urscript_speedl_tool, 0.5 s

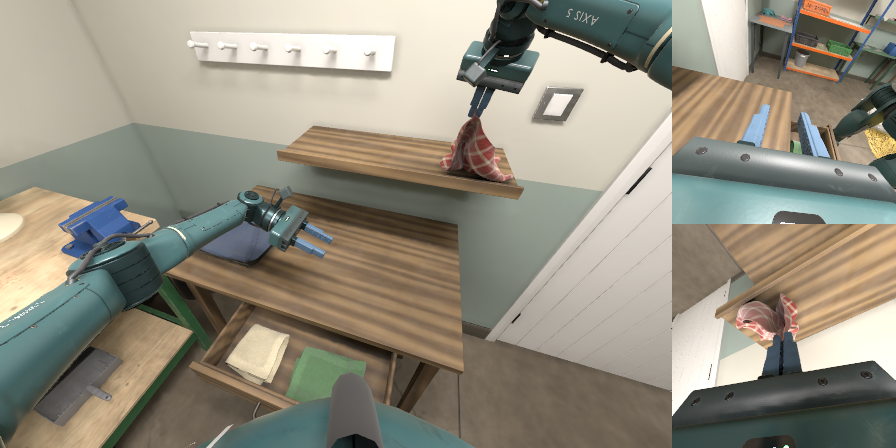R 300 158 564, 15 89 43, -84 -11 53, 2. L -30 433 432, 88 34 -32, -34 0 -94, 40. Base. Head 3 40. Camera 1439, 0 64 77, 100 0 0

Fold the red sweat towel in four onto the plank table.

speedl(in_tool([0.054, -0.010, -0.075, 0.05, 0.14, 0.42]), a=5) # right
rq_move(255) # right
speedl(in_tool([0.000, 0.000, 0.000, 0.00, 0.00, 0.00]), a=5) # left
rq_move(162) # left
set_base([0.000, 0.000, 0.000])
set_head([0.00, 0.00])
